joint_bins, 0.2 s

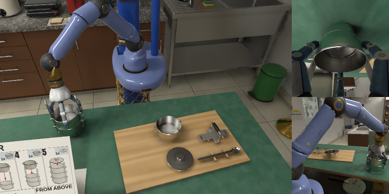R joints 52 34 5 86 18 50 -125, 483 -377 86, 33 5 -94, 37 91 18, 119, tips 0 -68 147, 58 34 147, -58 34 147. Torso joints 496. Base. Camera 1197 -156 800, -73 14 -67, 19 98 0

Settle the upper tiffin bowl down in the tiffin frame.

127 130 128 124 127 130 129 209 128 128 128 128 128 127 128 128 127 128 128 128 128
